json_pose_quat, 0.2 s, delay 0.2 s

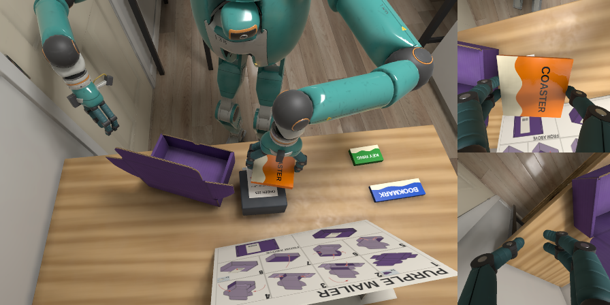R 521 -287 122, 25 13 -96, 27 94 19, 30, tips 0 -24 145, 12 23 146, -12 23 146. L 516 217 138, 3 -6 -100, -13 99 -6, 100, tips 0 58 146, 12 -59 147, -12 -59 147. Base. Camera 809 241 789, -40 -20 -89, -30 95 -8
{"right": {"position": [0.521, -0.287, 0.122], "rotation": [0.116, 0.148, 0.979, 0.082], "gripper": 0.030, "thumb": [0.000, -0.024, 0.145], "index": [0.012, 0.023, 0.146], "middle": [-0.012, 0.023, 0.146]}, "left": {"position": [0.516, 0.217, 0.138], "rotation": [0.013, -0.068, 0.997, -0.031], "gripper": 0.100, "thumb": [0.000, 0.058, 0.146], "index": [0.012, -0.059, 0.147], "middle": [-0.012, -0.059, 0.147]}, "base": [0.000, 0.000, 0.000]}

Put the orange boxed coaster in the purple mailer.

{"right": {"rotation": [0.116, 0.148, 0.979, 0.083], "thumb": [0.000, -0.024, 0.146]}, "left": {"position": [0.525, 0.099, 0.137], "rotation": [0.008, -0.010, 1.000, -0.021], "gripper": 0.085, "thumb": [0.000, 0.050, 0.147], "index": [0.012, -0.052, 0.148], "middle": [-0.012, -0.054, 0.148]}}
